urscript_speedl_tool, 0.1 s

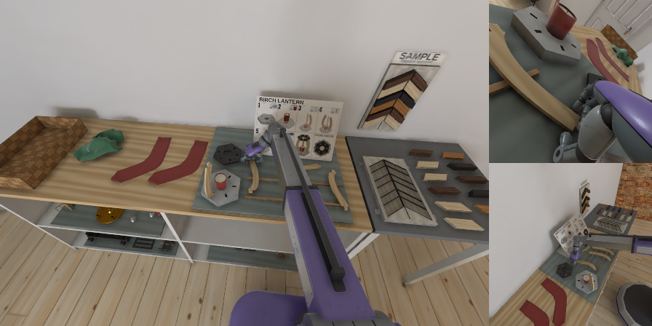R 41 842 736, 0 100 0, -99 0 -14, 21, tips 16 20 106, 17 76 105, 6 37 87, -9 31 78, -18 33 70. Base. Head 7 49. Camera 852, 0 75 66, 100 0 0

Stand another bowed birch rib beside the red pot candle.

speedl(in_tool([0.000, 0.000, 0.000, 0.00, 0.00, 0.00]), a=5)
rq_move(203)
set_thumb([0.005, 0.027, -0.015])
set_index([0.010, -0.031, 0.000])
set_middle([0.000, 0.000, 0.000])
set_ring([0.000, 0.000, 0.000])
set_little([0.000, 0.000, 0.000])
set_base([0.000, 0.000, 0.00])
set_head([0.00, 0.00])
